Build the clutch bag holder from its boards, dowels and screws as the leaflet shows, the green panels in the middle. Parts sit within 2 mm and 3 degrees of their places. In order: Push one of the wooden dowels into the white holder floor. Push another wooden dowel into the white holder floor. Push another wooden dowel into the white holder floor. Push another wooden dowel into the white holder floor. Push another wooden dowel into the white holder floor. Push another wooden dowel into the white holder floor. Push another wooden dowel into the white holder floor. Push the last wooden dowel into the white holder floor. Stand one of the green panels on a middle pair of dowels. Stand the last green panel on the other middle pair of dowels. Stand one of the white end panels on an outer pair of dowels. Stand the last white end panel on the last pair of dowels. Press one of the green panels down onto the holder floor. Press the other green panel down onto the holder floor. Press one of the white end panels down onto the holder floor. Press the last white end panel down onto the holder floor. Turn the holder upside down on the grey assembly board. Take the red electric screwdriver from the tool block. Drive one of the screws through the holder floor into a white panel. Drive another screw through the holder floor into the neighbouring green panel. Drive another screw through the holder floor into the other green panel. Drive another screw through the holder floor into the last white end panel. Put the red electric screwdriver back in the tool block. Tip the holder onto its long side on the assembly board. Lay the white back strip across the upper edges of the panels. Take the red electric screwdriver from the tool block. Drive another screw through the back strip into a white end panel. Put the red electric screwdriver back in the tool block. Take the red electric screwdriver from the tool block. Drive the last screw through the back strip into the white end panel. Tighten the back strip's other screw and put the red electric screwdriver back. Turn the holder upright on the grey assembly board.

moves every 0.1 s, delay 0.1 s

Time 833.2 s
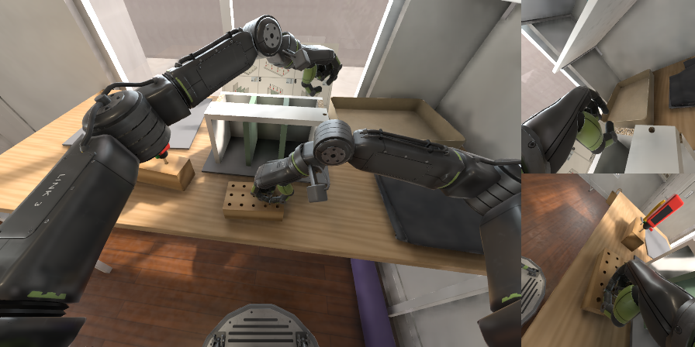C548 R509604321500600500403500522000t517536605i519554607m506544572r490540563l479539557e605564297 L546557380541589519420545461007t518469606i518437608m506456574r491460566l479461559e453544314 E500547

Rm500500497r500500497l501501498
R499500499i500497499m500500497r500500497l501501498
Rm500500497r500501498l500501498
R499499499
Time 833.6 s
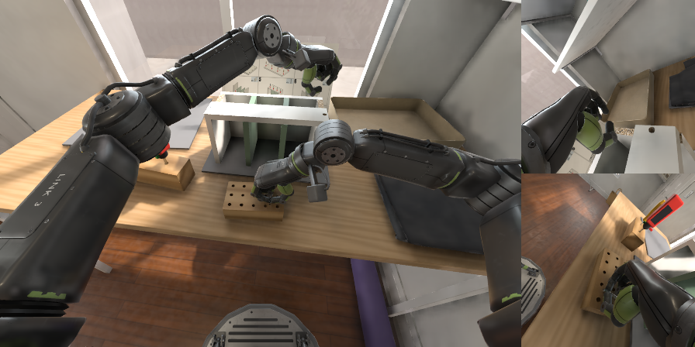C548 R509604321500600500403500523000t518536605i520553607m506544568r490540560l479540554e605564297 L546557380541589519420545461007t518469606i518437608m506456574r491460566l479461559e453544314 E500547

R499497499m500500497r499501499l500501498
R499495499
R499492499
R500490499r500501499
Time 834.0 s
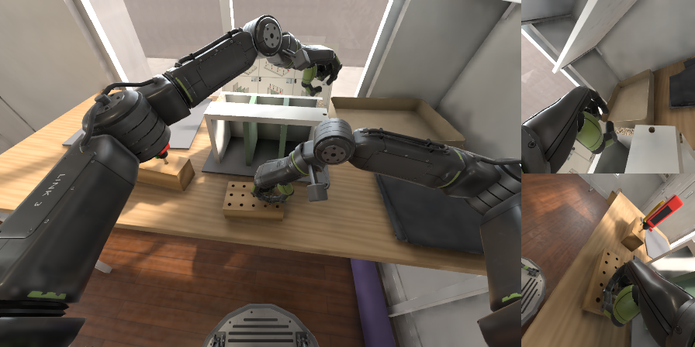C548 R509603321500600500403500522000t518537605i519553608m506544564r490541558l479541552e605563297 L546557380541589519420545461007t518469606i518437608m506456574r491460566l479461559e453544314 E500547

R499488499
R499488499
R499486500
R499485500
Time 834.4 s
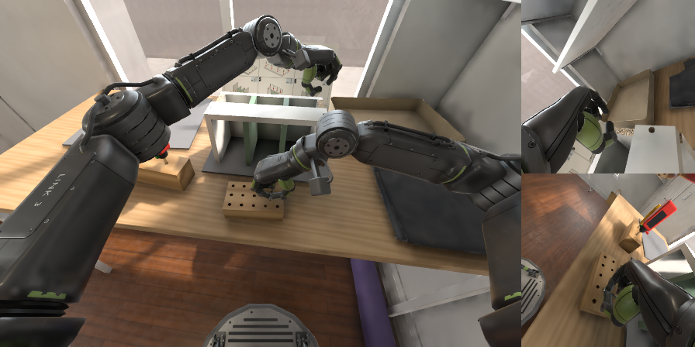C548 R509598321500600500403500522000t518537605i519553608m506544564r490542557l479541552e605561298 L546557380541589519420545461007t518469606i518437608m506456574r491460566l479461559e453544314 E500547

R499489499
R499495499
hold
hold
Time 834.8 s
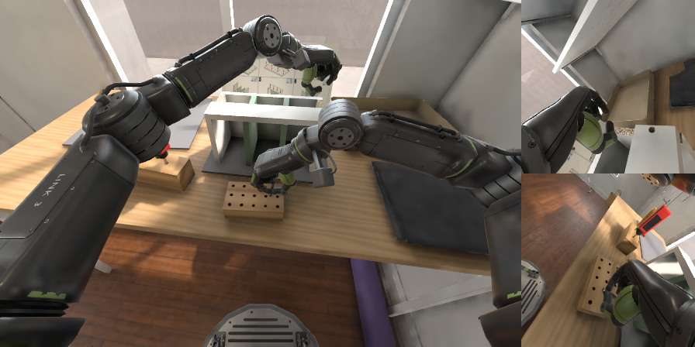C548 R509595321500600500403500522000t518537605i519553608m506544564r490542557l479541552e605560298 L546557380541589519420545461007t518469606i518437608m506456574r491460566l479461559e453544314 E500547

R501494501498504504500
R503487503497509509500
R508479507495513514500
R512474511493516517500t500503500i501496498r500501500
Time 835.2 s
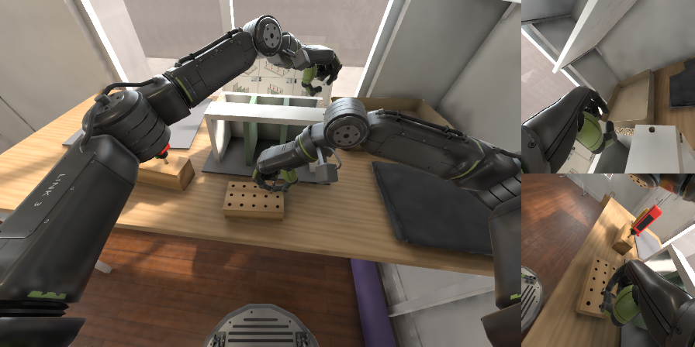C548 R510591322490599497405492531000t518537605i519553608m506544564r490542557l479541552e610561294 L546557380541589519420545461007t518469606i518437608m506456574r491460566l479461559e453544314 E500547

R515471515493518519500
R516470517493519520500
R516470518492519520500
R516471519492519520500e517499479
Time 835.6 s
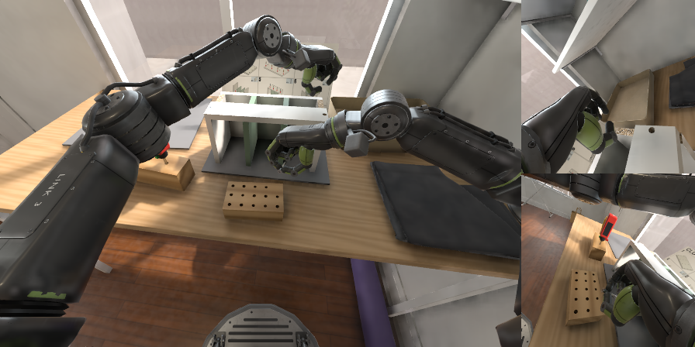C548 R515578329460592493423471557000t518537606i519553608m506544564r490542558l479541552e619563284 L546557380541589519420545461007t518469606i518437608m506456574r491460566l479461559e452544314 E500547

R517472519493519519500
R518473519493518519500
R518474519493518520500
R518475519493519520500
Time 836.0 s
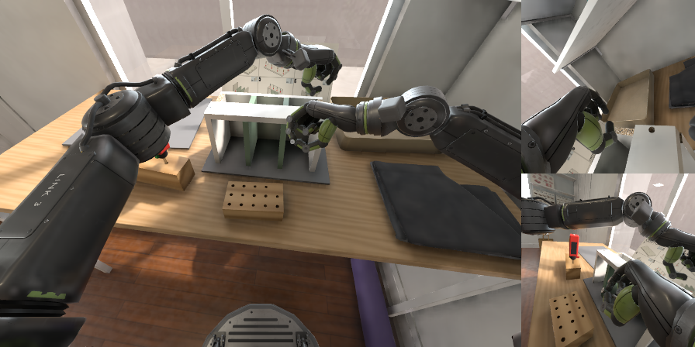C548 R522565338434575498453460579000t518537606i519553608m506544564r490542558l479541552e625562275 L546556380541589519420545461007t518469606i518437608m506456574r491460566l479461559e452544314 E500547

R517476519492519519500
R517478518492519519500
R516479518493519520500
R515481518493519520500
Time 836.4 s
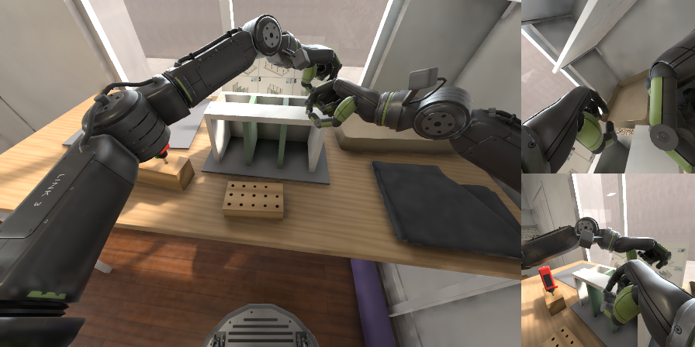C548 R530555347416553513490462592000t518537606i519553608m506544564r490542558l479541552e628562270 L546556380541589519420545461007t518469606i518437608m506456574r491460566l479461559e452544314 E500547

R515483517492519520500
R514485517492519520500
R513487516492519520500
R512490515493519520500
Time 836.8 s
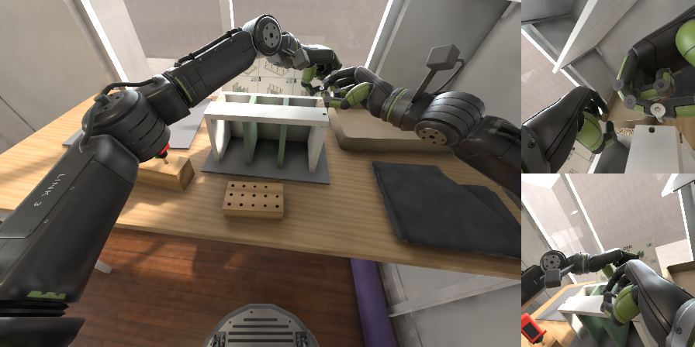C548 R536548355410532530522473594000t518537606i519553608m506544564r490542558l479541552e627566270 L546556380541589519420545461007t518469606i518437608m506456574r491460566l479461559e452544314 E500547

R511494514493519520500
R510499512493519519500
R506505508494516516500
R502511504495512513500
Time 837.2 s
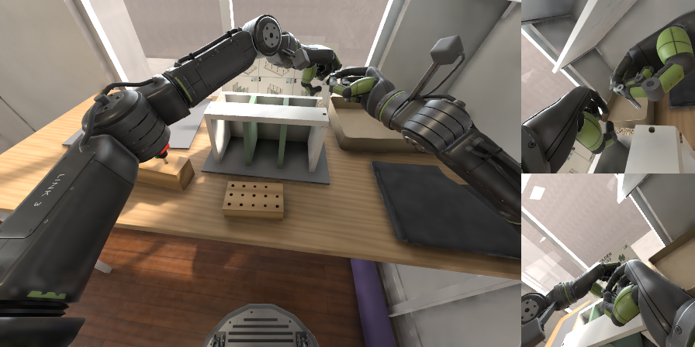C548 R542545362415510553552494585000t518537606i519553608m506544564r490542558l479541552e622576274 L546556380541589519420545461007t518469606i518437608m506456574r491460566l479461559e452544314 E500547

R499515500497507508500
R499515499
R499509499
hold
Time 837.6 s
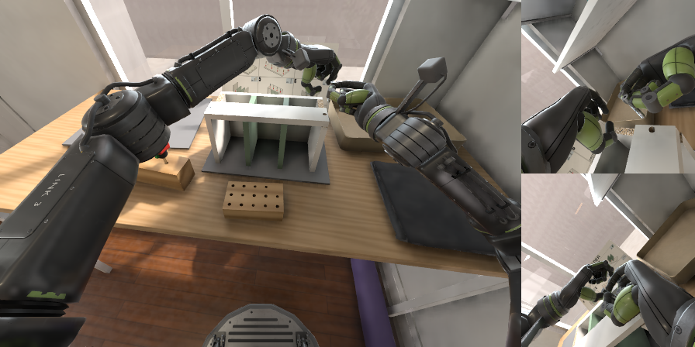C548 R543550364421502562562505578000t518537606i519553608m506544564r490542558l479541552e619584274 L546556380541589519420545461007t518469606i518437608m506456574r491460566l479461559e453544314 E500547

hold
hold
hold
R498505499
R497510499
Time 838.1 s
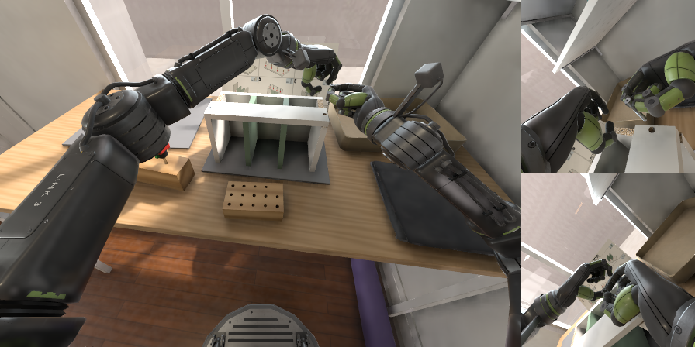C548 R543551364421502562562505578000t518537606i519553608m506544564r490542558l479541552e619585274 L546556380541589519420545461007t518469606i518437608m506456574r491460566l479461559e452544314 E500547

R497512500
R498510500e501503496
R499505499
hold
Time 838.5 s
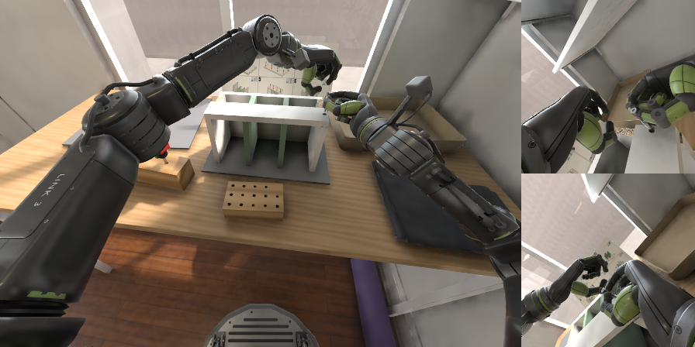C548 R542557364421502562562505578000t518537606i519553608m506544564r490542558l479541552e618587273 L546556380541589519420545461007t518469606i518437608m506456574r491460566l479461559e452544314 E500547

hold
hold
R499500499
R499501499
R499502499
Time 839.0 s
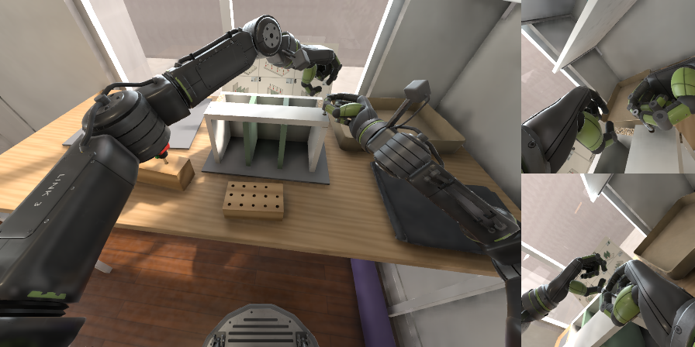C548 R542557364421502562562505578000t518537606i519553608m506544564r490542558l479541552e618587272 L546557380541589519420545461007t518469606i518437608m506456574r491460566l479461559e452544314 E500547

R499502499
R499502499t501503499
R499502499
R499502499
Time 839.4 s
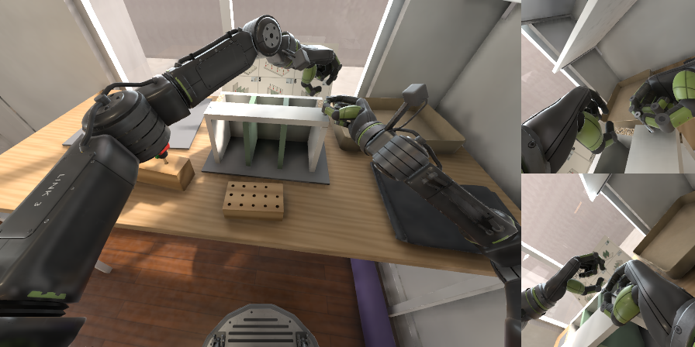C548 R542559364421502562562505578000t518537606i519553608m506544564r490542558l479541552e618588272 L546557380541589519420545461007t518469606i518437608m506456574r491460566l479461559e452544314 E500547

R499502499
R499503499
R499504499t501502499i500497498m500500502r500500501l500499501
R499502499r500499502l500499502
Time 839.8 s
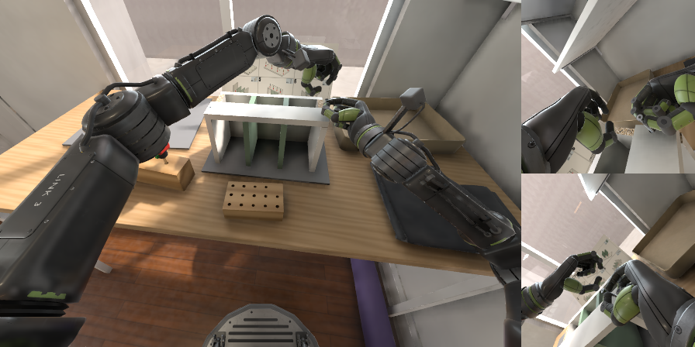C548 R543560364421502562562505578000t518537606i519553608m506544564r490542558l479541552e618589271 L546557380541589519420545461007t518469606i518437608m506456574r491460566l479461559e452544314 E500547

Rm500500503
hold
hold
R498499498
R498499497
